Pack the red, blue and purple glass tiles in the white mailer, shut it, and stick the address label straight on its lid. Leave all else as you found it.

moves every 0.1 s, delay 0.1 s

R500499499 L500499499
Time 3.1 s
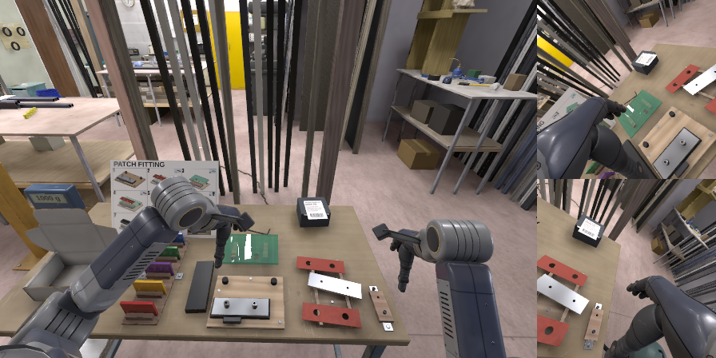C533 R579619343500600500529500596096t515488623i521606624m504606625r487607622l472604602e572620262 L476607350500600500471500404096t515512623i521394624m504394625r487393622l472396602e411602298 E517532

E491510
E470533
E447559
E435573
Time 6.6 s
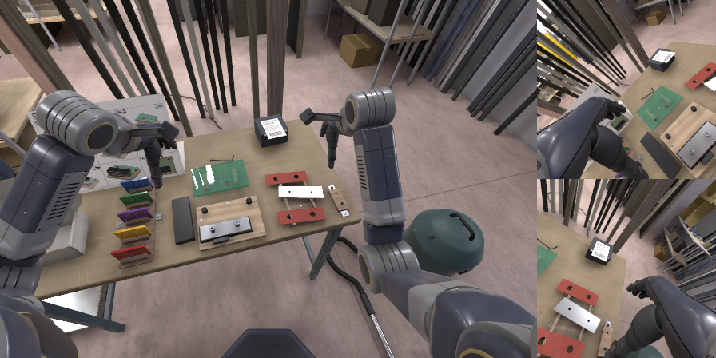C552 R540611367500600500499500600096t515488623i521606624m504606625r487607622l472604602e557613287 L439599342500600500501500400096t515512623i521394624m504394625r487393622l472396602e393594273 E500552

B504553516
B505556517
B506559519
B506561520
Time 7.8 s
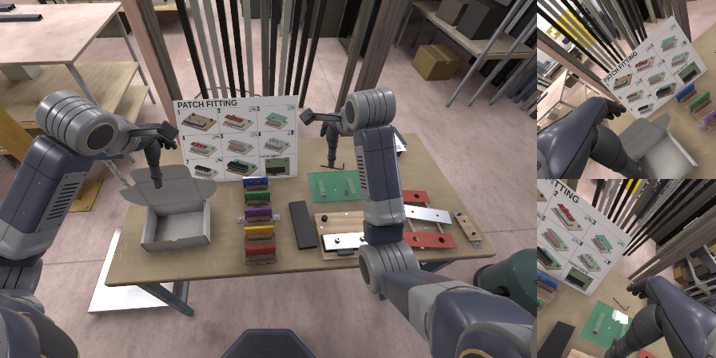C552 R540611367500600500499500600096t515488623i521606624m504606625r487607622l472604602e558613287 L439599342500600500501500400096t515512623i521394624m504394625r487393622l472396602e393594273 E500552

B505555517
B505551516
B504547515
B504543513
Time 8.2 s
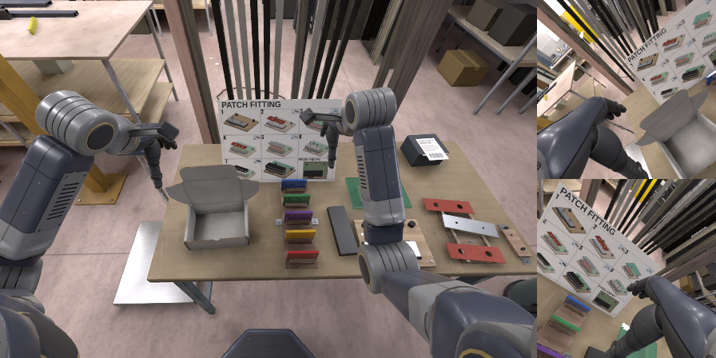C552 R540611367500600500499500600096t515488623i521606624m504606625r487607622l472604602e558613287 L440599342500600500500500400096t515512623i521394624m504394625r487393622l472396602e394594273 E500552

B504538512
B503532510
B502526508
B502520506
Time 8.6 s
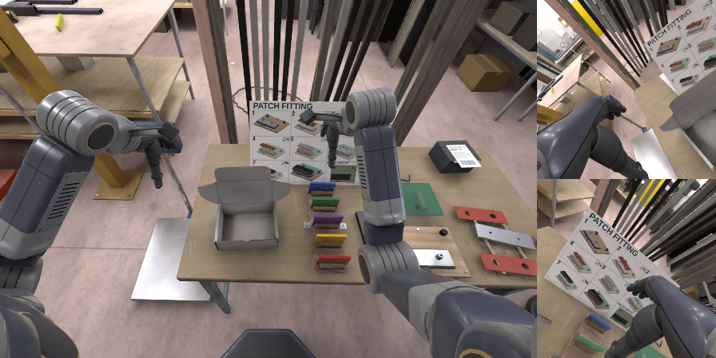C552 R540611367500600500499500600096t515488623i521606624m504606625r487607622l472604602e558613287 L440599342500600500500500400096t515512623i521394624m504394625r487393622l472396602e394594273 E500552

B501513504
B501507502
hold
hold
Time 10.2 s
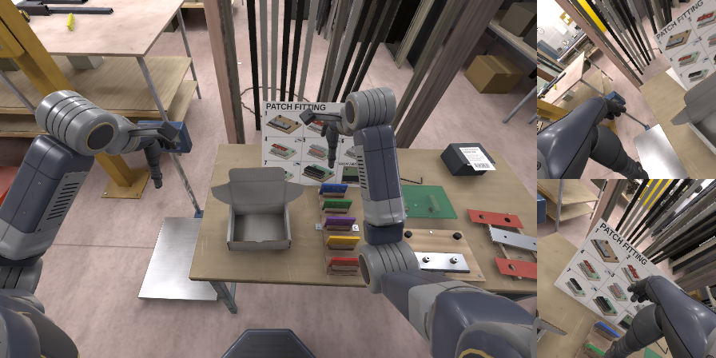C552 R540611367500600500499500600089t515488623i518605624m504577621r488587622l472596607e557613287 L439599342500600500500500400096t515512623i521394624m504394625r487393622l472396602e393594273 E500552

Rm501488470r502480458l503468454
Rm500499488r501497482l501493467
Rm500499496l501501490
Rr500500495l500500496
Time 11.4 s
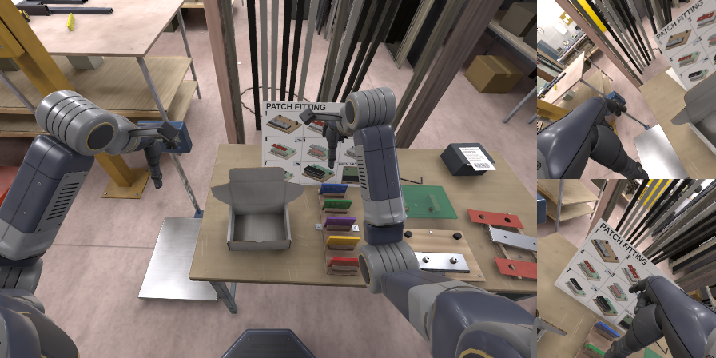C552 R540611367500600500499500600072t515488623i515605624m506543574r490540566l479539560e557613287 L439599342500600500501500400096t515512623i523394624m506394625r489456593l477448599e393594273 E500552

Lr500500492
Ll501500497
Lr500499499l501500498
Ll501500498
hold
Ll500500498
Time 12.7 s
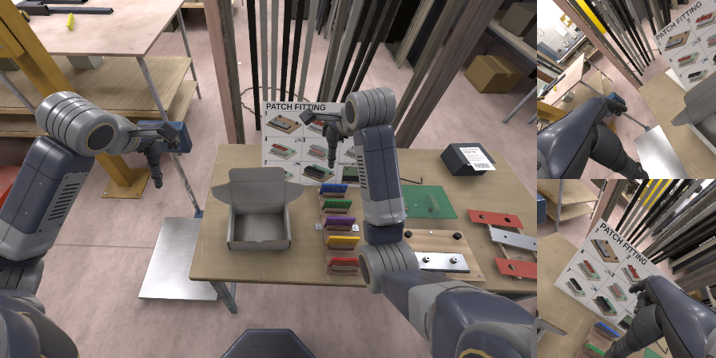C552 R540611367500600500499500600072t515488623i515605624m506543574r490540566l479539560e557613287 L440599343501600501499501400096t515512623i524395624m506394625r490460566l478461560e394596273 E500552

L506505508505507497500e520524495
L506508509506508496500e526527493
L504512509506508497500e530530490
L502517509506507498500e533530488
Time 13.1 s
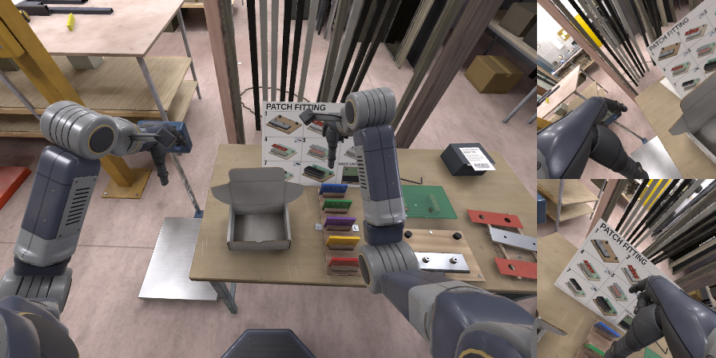C552 R540611367500600500499500600072t515488623i515605624m506543574r490540566l479539560e557613287 L442602347506600507488508401096t515512623i524395624m506394625r490460566l478461560e403606271 E500552

L500522507506506499500e535529484
L497528504505506500500e537527480
L495533500504505502500e538524478
L494536496503504503500e536520476
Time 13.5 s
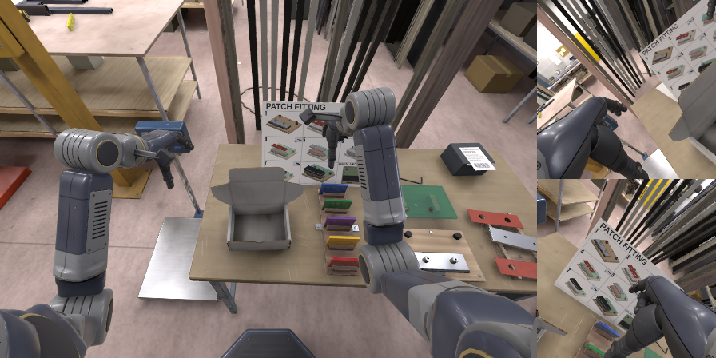C552 R540611367500600500499500600072t515488623i515605624m506543574r490540566l479539560e557613287 L442612351510599514479516404096t515512623i524395624m506394625r490460566l478461560e418618264 E500552

L493538492501503504500e533516476
L493538489500502505500e530511477
L494535488499502505500e525508479
L495530488499502505500e520505482
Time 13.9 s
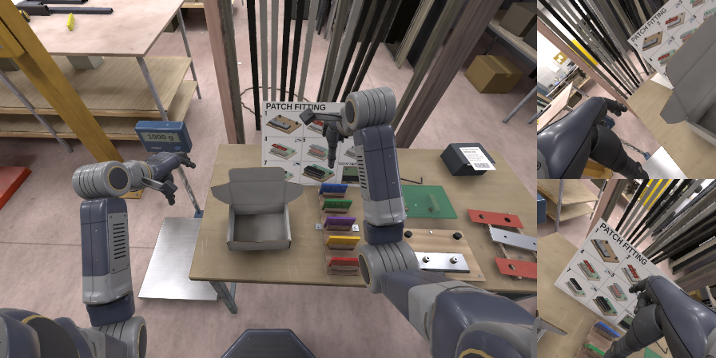C552 R540611367500600500499500600072t515488623i515605624m506543574r490540566l479539560e557613287 L439629348505599516473517405096t515512623i524395624m506394625r490460566l478461560e433626253 E500552

L496523489499502504500e515503486
L498515492
L499507496499500501500
hold
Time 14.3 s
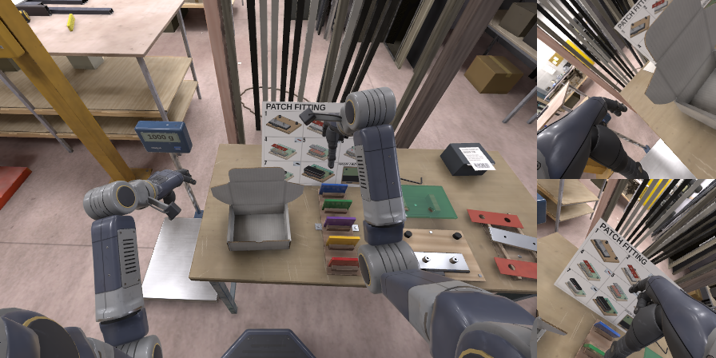C552 R540611367500600500499500600072t515488623i515605624m506543574r490540566l479539560e557613287 L437640344500599514470514406096t515512623i524395624m506394625r490460566l478461560e441628246 E500552

hold
hold
hold
L501499498
L501498497
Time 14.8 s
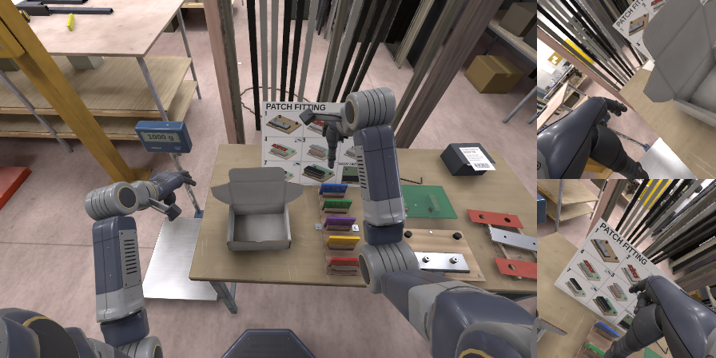C552 R540611367500600500499500600072t515488623i515605624m506543574r490540566l479539560e557613287 L437640344499599514470513406096t515512623i524395624m506394625r490460566l478461560e441628246 E500552

hold
hold
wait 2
R504496500503490498500 Lt500495501i500508501m500505500
R508493501505480495500 L500500500t500488501i500515501m500512500
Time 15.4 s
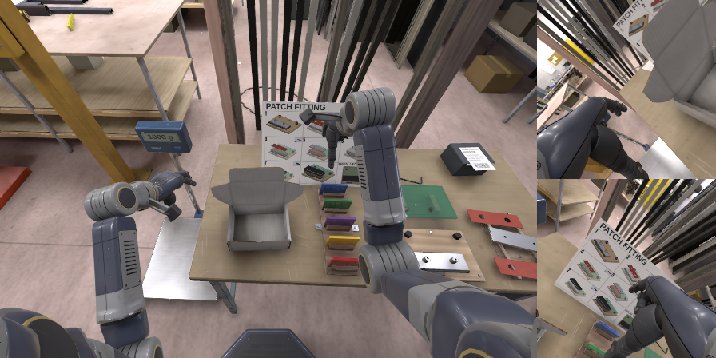C552 R540611367500600500499500600072t515488623i515605624m506543574r490540566l479539560e557613287 L437640344499599514470513406096t515512623i524395624m506394625r490460566l478461560e441628246 E500552

R510492501506477494500 L500500499501501500500i500514501m500512500
R510491501506476494500 Lt500487500i500511500m500512500
R511491501506475494500 L500499499500500500500t500488500i500504500m500512500
R511492501506475494500 Lt500493500i500504500m500505500
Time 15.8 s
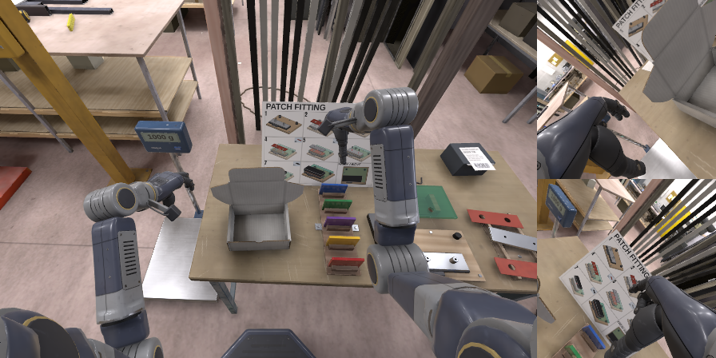C552 R544608368507599509466493594072t515488623i515605624m506543574r490540566l479539560e562613287 L437640344500599514469513406076t515500624i524410626m506407625r490460566l478461560e441628246 E500552

R510494501506475493500 Lt500495500i500503500m500505500
R510497501507475493500 Lt500495500i500502500m500501500r500500499
R510501501507475494500 Lt500486500i499506500m500506500r500500497l501500498
R509507500506476494500 Lt500495500i500502500m500502500r500500499l501500499
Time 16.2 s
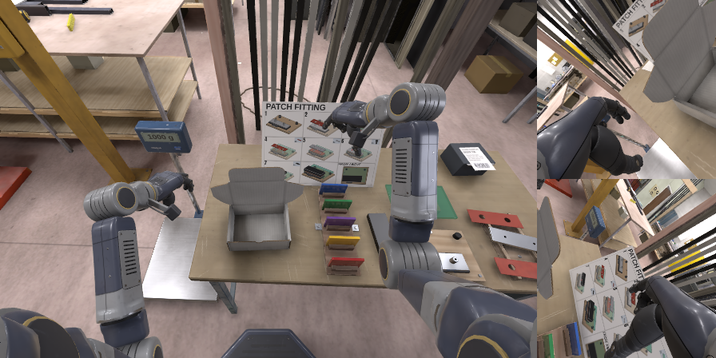C552 R548605370511597523433490573072t515488623i515605624m506543574r490540566l479539560e567611287 L437640344500599514469513406062t515491624i524415626m506414625r490459566l478461560e441628246 E500552

R510516501506476494500 Lt500503500i500501500r500500501
R511527501506476494500 Ll500500501
R510543501506477494500 Li500499500r500500501
R509557501505479494500 Li500499500
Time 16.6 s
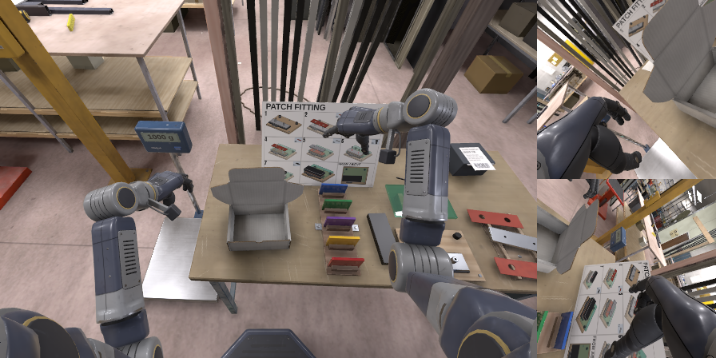C552 R553612372509593536410492543072t515488623i515605624m506543574r490540566l479539560e571612285 L437640344500599514469513406057t515488624i524417626m506416625r490460566l479461559e441628246 E500552

R508564501505481495500
R507563500505483496500
R506554500504485496500
R504542500503488496500
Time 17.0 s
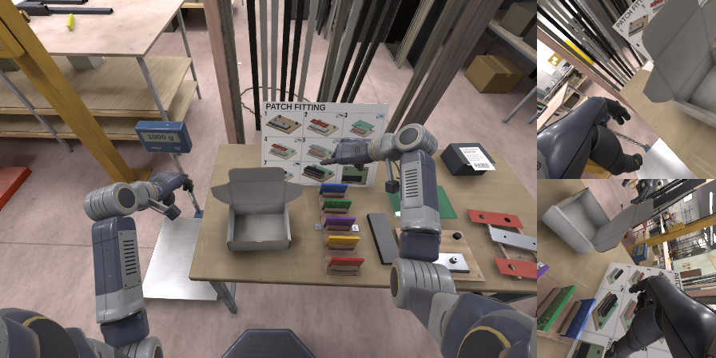C552 R556639373504590544401497514072t515488623i515605624m506543574r490540566l479539560e571616278 L437640344500599514469513406059t515490624i524416626m506416625r490460566l479461560e441628246 E500552

R502523499502494498500
hold
hold
hold
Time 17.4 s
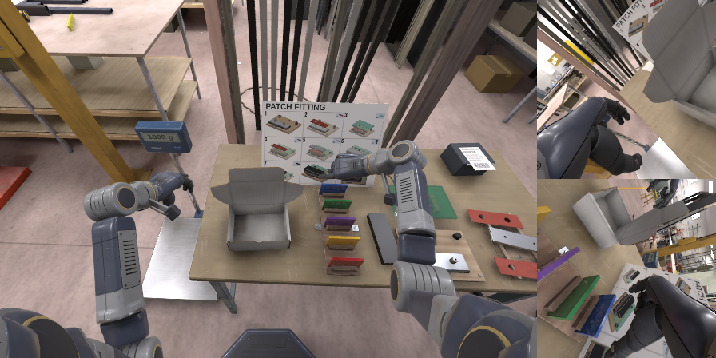C552 R557651373502588547400500503072t515488623i515605624m506543574r490540566l479539560e571616278 L437640344499599514469513406059t515490624i524416626m506416625r490460566l479461560e441628246 E500552

hold
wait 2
R500498499
hold
hold
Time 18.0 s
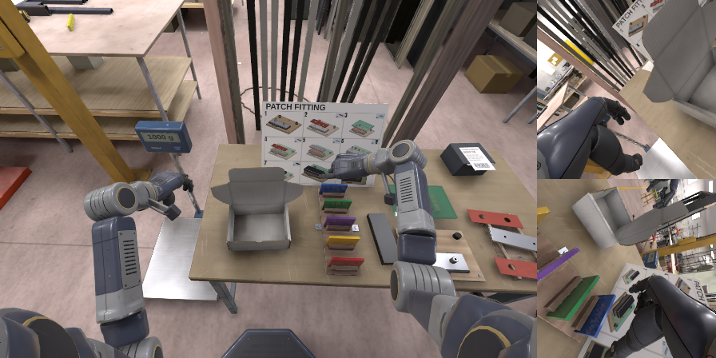C552 R557651373502588547400500503072t515488623i515605624m506543574r490540566l479539560e571616278 L437640344500599514469513406059t515490624i524416626m506416625r490460566l479461560e441628246 E500552

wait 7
Re512497499
Re521495497
Re522493497
Re521492498
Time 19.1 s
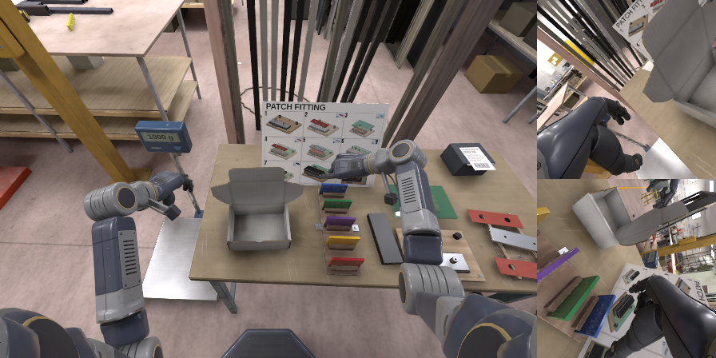C552 R557651373502588547400500504072t515488623i515605624m506543574r490540566l479539560e576615277 L437640344500599514469513406059t515490624i524416626m506416625r490460566l479461560e441628246 E500552

Re521491499
Re521490499 L500500499
Re521488500
Re521486501
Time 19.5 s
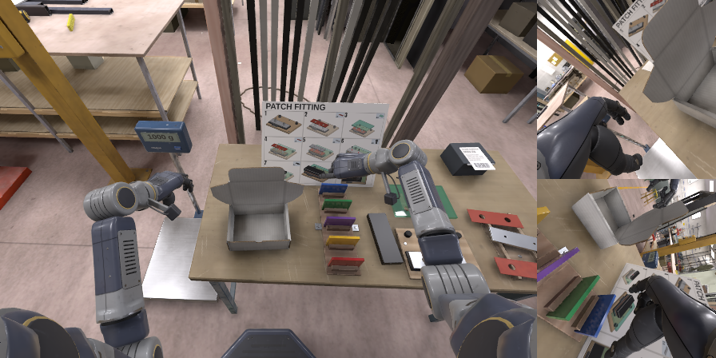C552 R557650373502588547400500503072t515488623i515605624m506543574r490540566l479539560e585611276 L437640344500599514469513406059t515490624i524416626m506416625r490460566l479461560e441628246 E500552

Re521485502
Re520483502
Re519482503
Re518480504
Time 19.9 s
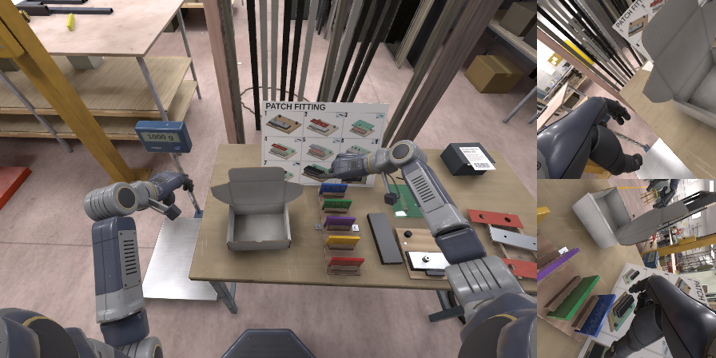C552 R557650373502588547400500504072t515488623i515605624m506543574r490540566l479539560e594605276 L437640344500599514469513406059t515490624i524416626m506416625r490460566l479461560e441628246 E500552

Re517479505
Re516478506
Re515478507
Re511481507
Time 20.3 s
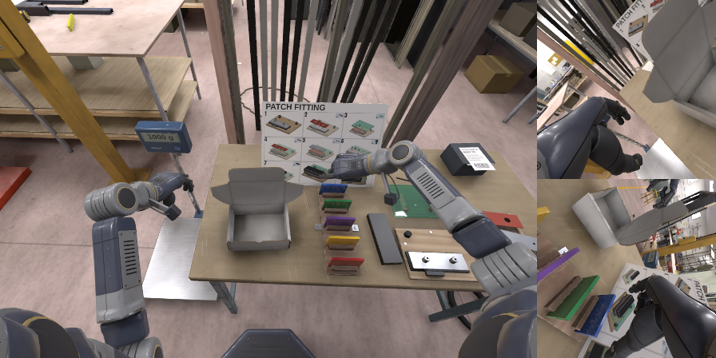C552 R557651373502588547400500504072t515488623i515605624m506543574r490540566l479539560e602596278 L437640344500599514469513406059t515490624i524416626m506416625r490460566l479461560e441628246 E500552

hold
hold
hold
hold
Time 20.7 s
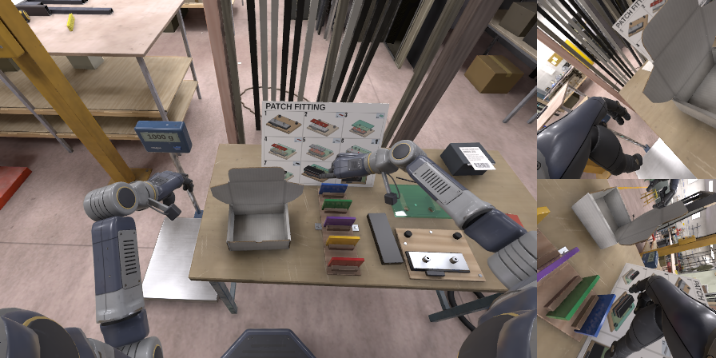C552 R557650373502588547400500503072t515488623i515605624m506543574r490540566l479539560e605591279 L437640344499599514469513406059t515490624i524416626m506416625r490460566l479461560e441628246 E500552

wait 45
R500501498501500500500
R499510498507500500500
R499519497514500499500
R499522497516500499500
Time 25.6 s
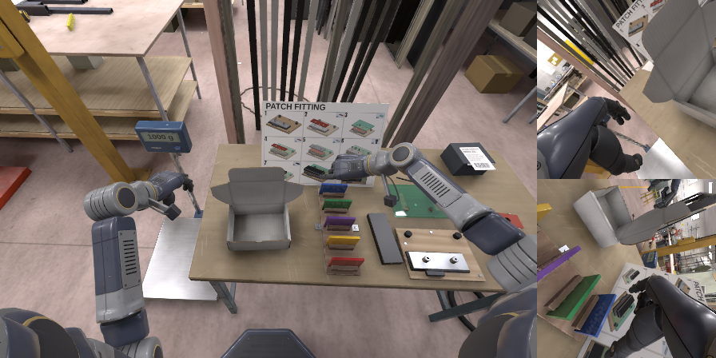C552 R557652373501586551400500503072t515488623i515605624m506543574r490540566l479539560e605593277 L437640344499599514469513406059t515490624i524416626m506416625r490460566l479461560e441628246 E500552

R498523498514500500500e487525481
R499522499509500500500e488517490
R499519499t500504501i500491502
R499511499t500512502i500483502
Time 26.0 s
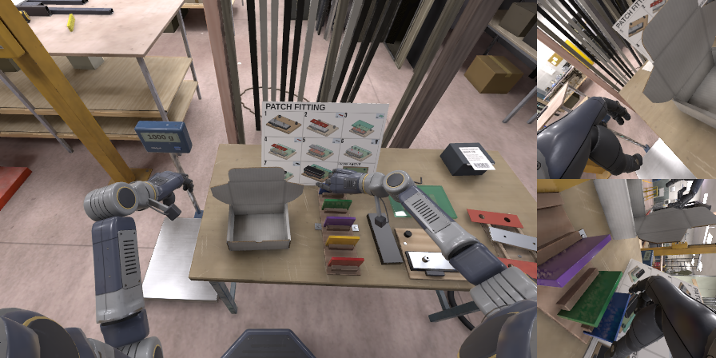C552 R557662373502574567400500503072t515488623i515605624m506543574r490540566l479539560e600604269 L437640344499599514469513406059t515490624i524416626m506416625r490460566l479461560e441628246 E500552

Rt500511501i500484501
Rt500511500i500493500
Rt500507502i500496501m500500499r500500499l500500499
Rt500513503i500488503m500500497r500500497l501500497
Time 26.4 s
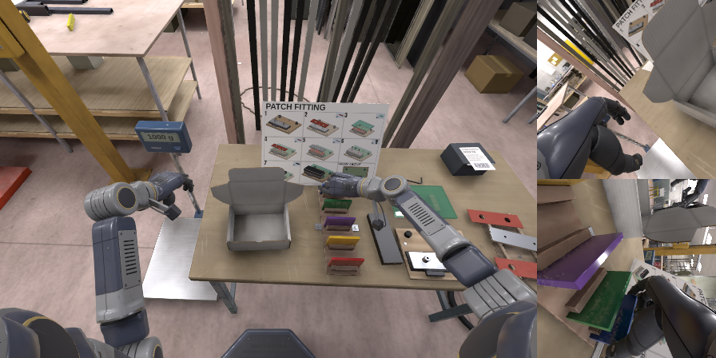C552 R556665373502574567400500503060t515494624i515595625m506543574r490540566l479539560e599605268 L437640344499599514469513406059t515490624i524416626m506416625r490460566l479461560e441628246 E500552

R500499499t500516503i501480502
Rt500517502m500500497r500500497
Rt500518502m500500497r500500497l501501497
Rm500500497r500500497
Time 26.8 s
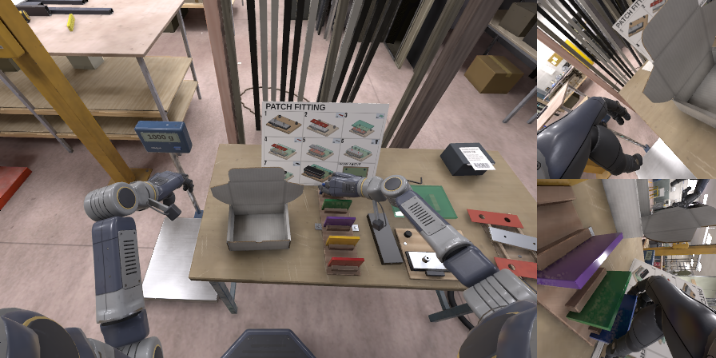C552 R557665373502574567400500503060t515495625i515595626m506543571r490540564l479539557e599605269 L437640344499599514469513406059t515490624i524416626m506416625r490460566l479461560e441628246 E500552

Rm500500497r500500497
Rm500500497r500500497l500500498
hold
Rm500500497r500501497l500500498
R499498499
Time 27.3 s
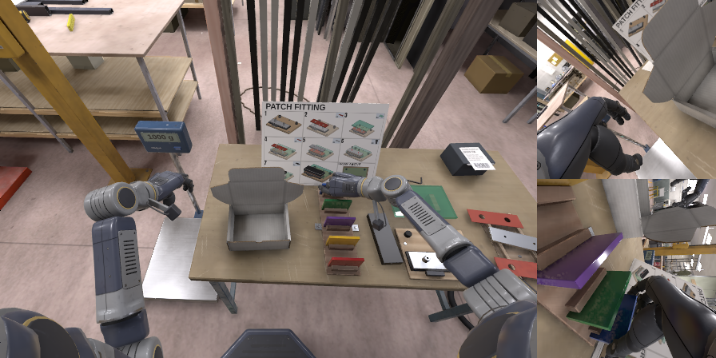C552 R557665373502574567400500503060t515495625i515595626m506544566r490540559l479540553e599605269 L437640344499599514469513406059t515490624i524416626m506416625r490460566l479461560e441628246 E500552

R500493499
R500486499m500501498r499501499l500501499
R500476499
R499466497
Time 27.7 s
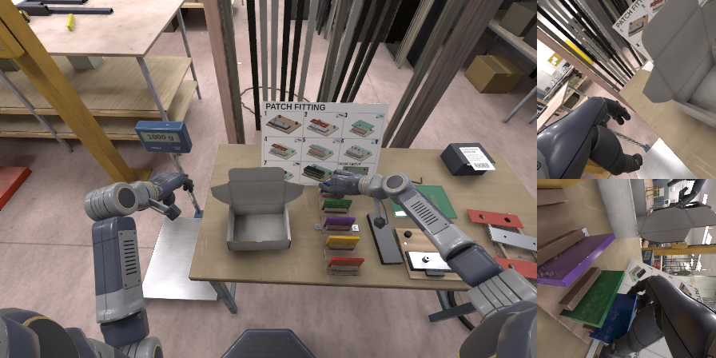C552 R557661373502574567400500503060t515495625i516595626m506544564r490541557l479540552e600604268 L437640344499599514469513406059t515490624i524416626m506416625r490460566l479461560e441628246 E500552

R498460491498500500500r500501499l500501499e520480498
R496461481496500500500e522477495
R492473463491499500500e521480487
R488487446486498500500r500502499e519483481
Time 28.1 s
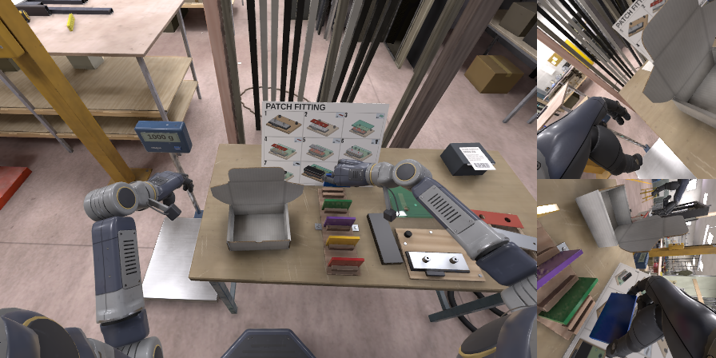C552 R555645367502577564400500503060t515495625i515595626m506545563r490542556l478541551e608597266 L437640344499599514469513406059t515490624i524416626m506416625r490460566l479461560e441628246 E500552

R485495439484498500500e516486480
R481498441484498500500e512488485
R469500453485498500500e505491501
R457502467486498500500e497495520
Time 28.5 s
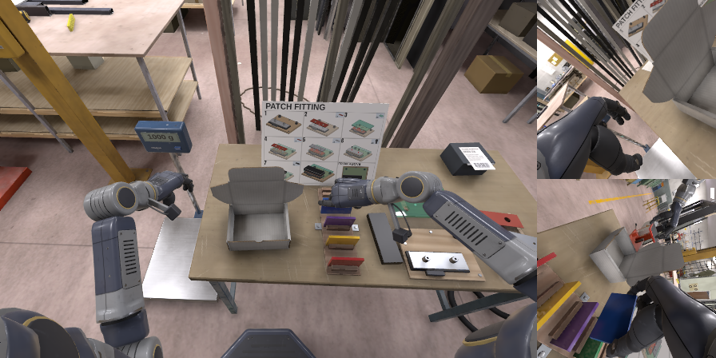C552 R548643341501590544400501500060t515495625i516595626m506545563r490543556l478541551e615590258 L437640344499599514469513406059t515490624i524416626m506416625r490460566l479461560e440628246 E500552

R448503482487498500500e489499536
R444503493489499500500e481502545
R443503498491499500500e474503547
R443503498491499500500e469503545
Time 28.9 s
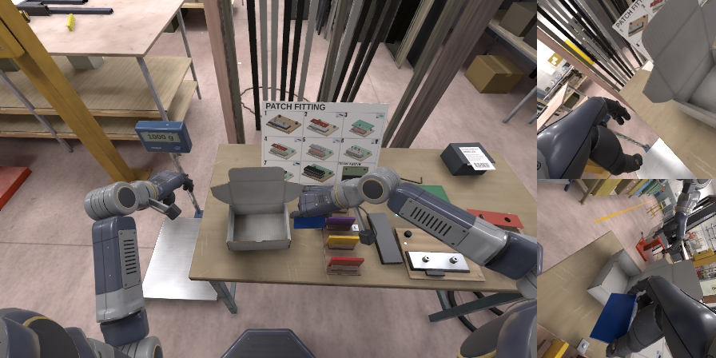C552 R525645334500596527400501497060t515495625i516595626m506545563r490543556l478541551e611589272 L437640344499599514469513406059t515490624i524416626m506416625r490460566l479461560e440628246 E500552

R443503497491499501500e465503543
R445503497492499501500e462503539
R450503498492499500500e462502533
R458502498493499500500e466501525
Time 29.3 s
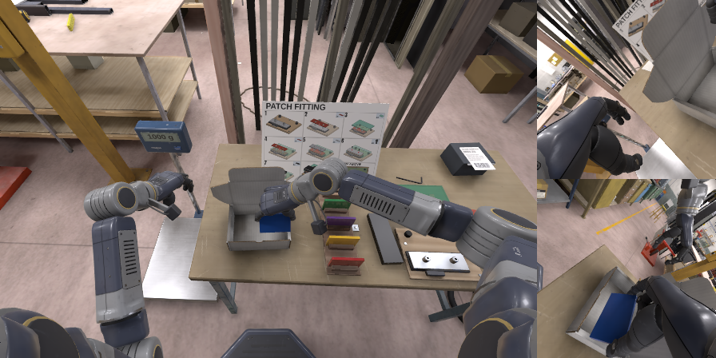C552 R501647333500599513400501495060t515495625i516595626m506545563r490543556l478541551e596590291 L437640344499599514469513406059t515490624i524416626m506416625r490460566l479461560e441628246 E500552

R476501498e480501513
hold
R501499499
hold
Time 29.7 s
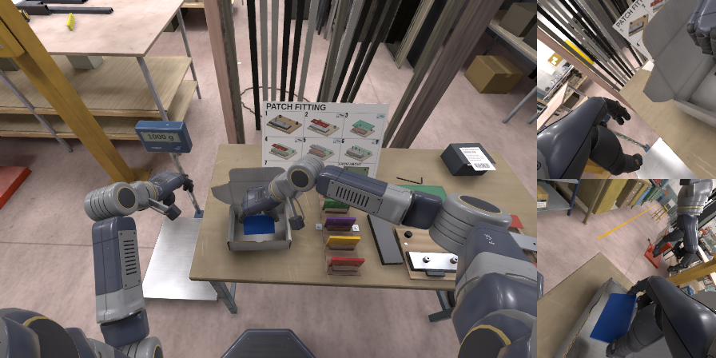C552 R492648332500600509400501495060t515495625i516595626m506545563r490543556l478541551e587590298 L437640344500599514469513406059t515490624i524416626m506416625r490460566l479461560e441628246 E500552

hold
hold
Rt502518502i500482501
R501500499
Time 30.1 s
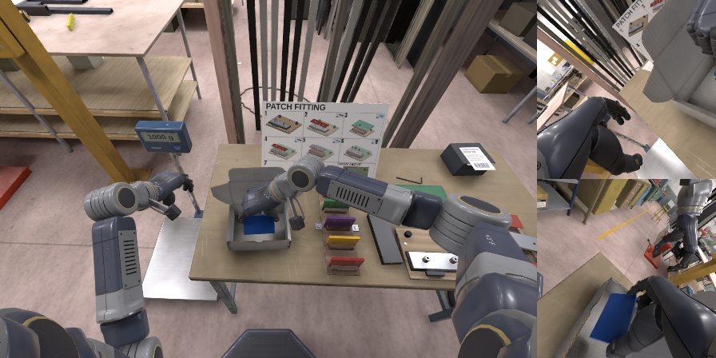C552 R492648332500600509400500495060t515495625i515595626m506545563r490543556l478541551e587590298 L437640344500599514469513406059t515490624i524416626m506416625r490460566l479461560e441628246 E500552

hold
hold
hold
R500514499500501500500t499517502
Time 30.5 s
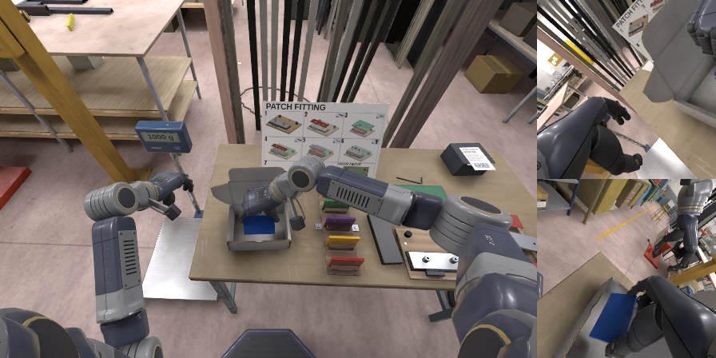C552 R492648332500600509400500495060t517495625i515595626m506545563r490543556l478541551e587590297 L437640344500599514469513406059t515490624i524416626m506416625r490460566l479461560e441628246 E500552

R500528499
R499534499500501501500
R500533500e492513494
R500527499
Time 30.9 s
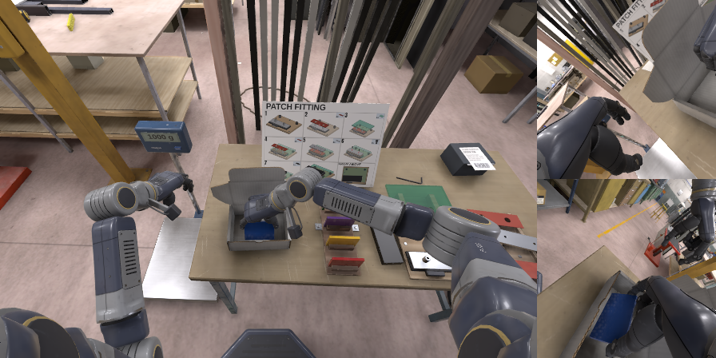C552 R492660332499600508400499496060t516495625i515595626m506545563r490543556l478541551e585596295 L437640344500599514469513406059t515490624i524416626m506416625r490460566l479461560e441628246 E500552

R500520500
R500513505502500500500
R500510509503500500500
R500510510504500500500
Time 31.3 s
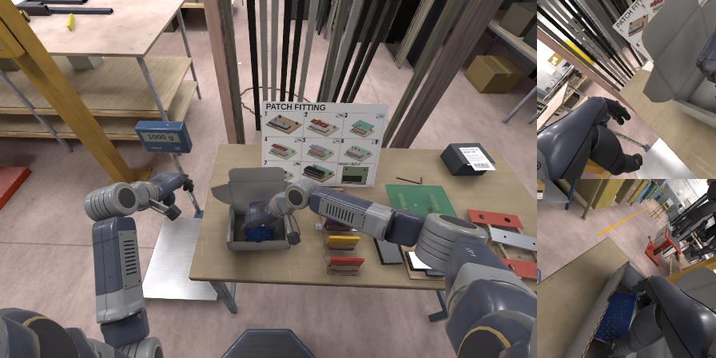C552 R492669334499599510400499496060t516495625i515595626m506545563r490543556l478541551e582599293 L437640344500599514469513406059t515490624i524416626m506416625r490460566l479461560e441628246 E500552

R500512509504500500500t499513502i501486502
R500513507504500500500t500504501i500495501
R500512505504500500500t500499500i500501500
R500506503t500498500i500502500
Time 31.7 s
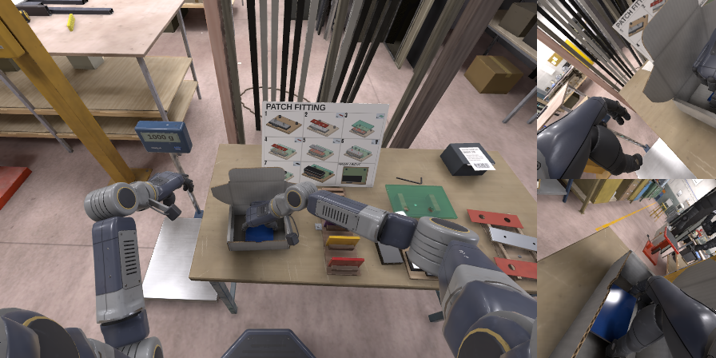C552 R492674338499599515400499496061t516494625i515596626m506545563r490543556l478541551e579601293 L437640344500599514469513406059t515490624i524416626m506416625r490460566l479461560e441628246 E500552

Rt500498500i500503500
Rt500497499i500504500
Rt500495499i500508498m500499505r500498504l500500503
R500500499501500500500t500494498i501509497m500500506l500499503
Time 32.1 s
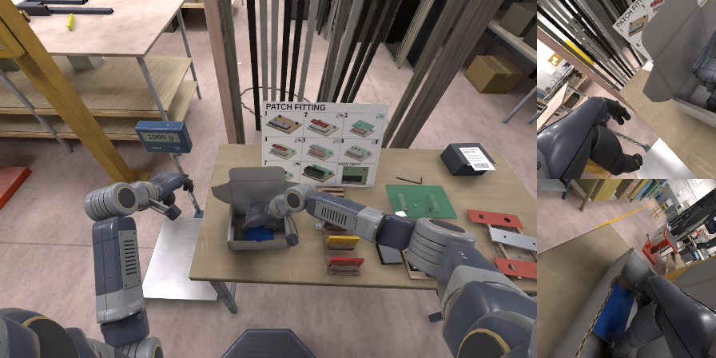C552 R492675339499599517400499496065t516492624i515600626m506545563r490543556l478541551e579602293 L437640344500599514469513406059t515490624i524416626m506416625r490460566l479461560e441628246 E500552

Rt500494498i501508497m500500506r500498507l501498506
R501500498t499495498i500502499m500500506r500500504l500499504
Rt500498499i500499500m500499505r500500503l500500503
Rt500501500i500498501r500500502l500500502
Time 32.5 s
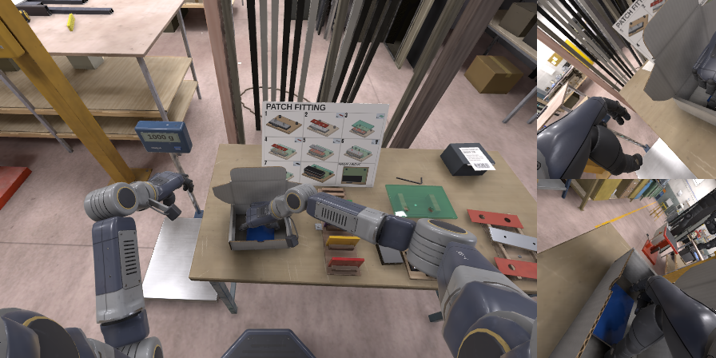C552 R492676339499598517400500496075t515486622i515608623m506544571r490541562l478540557e579602292 L437640344500599514469513406059t515490624i524416626m506416625r490460566l479461560e441628246 E500552

Rt500502501m500500502r500500502
Rr500500502
Rr500500502l501500501
hold
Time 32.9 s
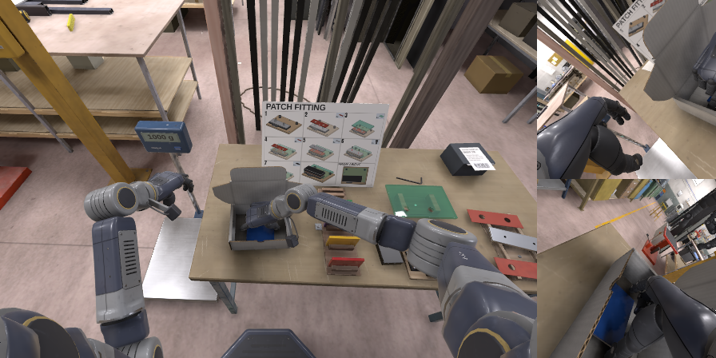C552 R492676339499598517400500496073t515487623i515606624m506543574r490541565l478540558e579602292 L437640344500599514469513406059t515490624i524416626m506416625r490460566l479461560e441628246 E500552

R500498499r500499501
R500486497l500499501e505493505
R501472495e511487506
R501462493e513485506
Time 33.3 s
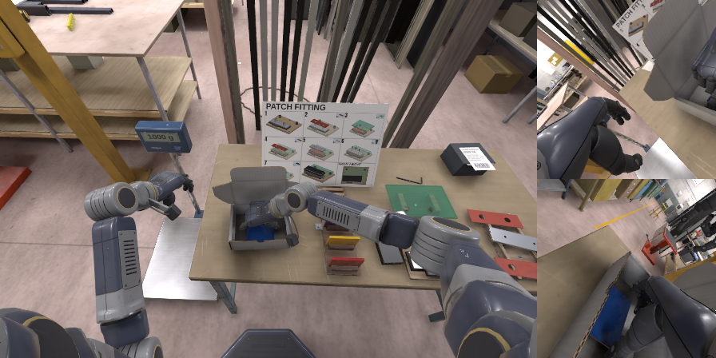C552 R492671338499598517400500496073t515487623i516606624m506544574r490540566l479539559e580601293 L437640344500599514469513406059t515490624i524416626m506416625r490460566l479461560e441628246 E500552

R502458492e514484506
R510459492501501500500
R522463493502501500500
R540477495504501500500
